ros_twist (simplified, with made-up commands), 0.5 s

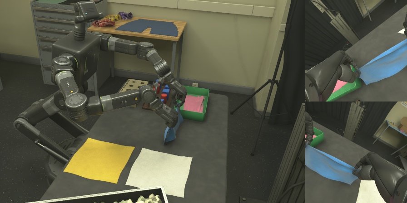R 646 -283 115, 0 22 -98, 100 0 0, 0, tips 15 46 124, 15 61 125, 6 44 65, -10 42 58, -21 41 53. L 655 -88 117, 1 -4 -100, -100 0 -1, 0, tips 16 -39 123, 17 -53 123, 7 -45 63, -10 -43 56, -22 -42 51. Base. Camera 812 -1431 932, -19 84 -51, 97 24 4

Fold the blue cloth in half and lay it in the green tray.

right_twist: {linear: {x: 0.001, y: 0.022, z: 0.087}, angular: {x: -0.06, y: -0.03, z: 0.00}}
right_gripper: {position: 0.000}
right_thumb: {thumb_x: 0.000, thumb_y: 0.000, thumb_z: 0.000}
right_index: {index_x: 0.000, index_y: 0.000, index_z: 0.000}
right_middle: {middle_x: 0.000, middle_y: 0.000, middle_z: 0.000}
right_ring: {ring_x: 0.000, ring_y: 0.000, ring_z: 0.000}
right_little: {little_x: 0.000, little_y: 0.000, little_z: 0.000}
left_twist: {linear: {x: 0.001, y: 0.023, z: 0.089}, angular: {x: -0.06, y: -0.04, z: 0.00}}
left_gripper: {position: 0.000}
left_thumb: {thumb_x: 0.000, thumb_y: 0.000, thumb_z: 0.000}
left_index: {index_x: 0.000, index_y: 0.000, index_z: 0.000}
left_middle: {middle_x: 0.000, middle_y: 0.000, middle_z: 0.000}
left_ring: {ring_x: 0.000, ring_y: 0.000, ring_z: 0.000}
left_little: {little_x: 0.000, little_y: 0.000, little_z: 0.000}
cmd_vel: {linear: {x: 0.000, y: 0.000}, angular: {z: 0.000}}
